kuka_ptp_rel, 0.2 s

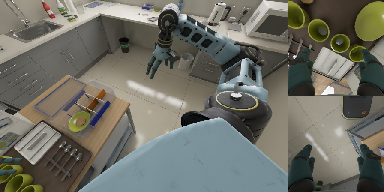R joints 62 75 -45 118 -88 109 130, 399 -330 231, 0 0 -100, 0 100 0, 112, tips 19 -66 131, 19 66 131, -19 66 131, -19 -66 131. L joints 69 87 -77 102 -92 82 75, 410 457 108, 0 -1 -100, 49 87 -1, 112, tips 18 68 129, 19 -69 129, -19 -69 129, -19 69 129. Torso joints 710. Base. Camera 112 -39 578, 46 -31 -83, -55 -83 0

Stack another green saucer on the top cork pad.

L: PTP_REL {A1 -1.88, A2 0.32, A3 -0.04, A4 -9.94, A5 1.66, A6 -1.83, A7 -3.00}
